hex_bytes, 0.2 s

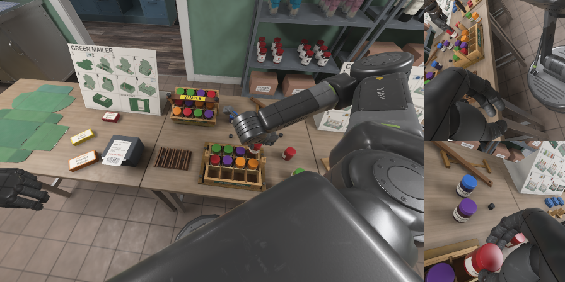R 174 513 335, 3 100 2, 79 -3 62, 34, tips 15 22 124, 24 71 125, 6 71 125, -10 42 56, -22 42 51. L -440 411 89, 0 100 0, -99 0 -13, 10, tips 15 -34 125, 24 -60 125, 6 -59 125, -10 -40 66, -21 -39 59. Base. Head -27 56. Camera 1459, 0 83 56, 100 0 0

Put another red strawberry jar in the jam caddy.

7F87F885780D7F47CACB87F280B802800800800800800800800800800800800800800800800800800800E47800800800800800800800800800800800800800800800800800800800800
